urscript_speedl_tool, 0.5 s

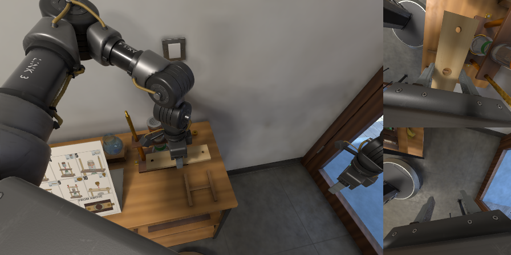R 518 624 270, 0 100 0, 81 0 59, 62. L -45 525 324, 1 100 0, -19 0 98, 57. Base. Head 21 49. Camera 746, 0 76 65, 100 0 0

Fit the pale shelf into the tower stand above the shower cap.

speedl(in_tool([0.000, 0.000, 0.000, 0.00, 0.00, 0.00]), a=5) # right
rq_move(111) # right
speedl(in_tool([0.087, 0.080, -0.186, 0.00, 0.00, 0.00]), a=5) # left
rq_move(145) # left
set_base([0.000, 0.000, 0.000])
set_head([0.00, 0.00])
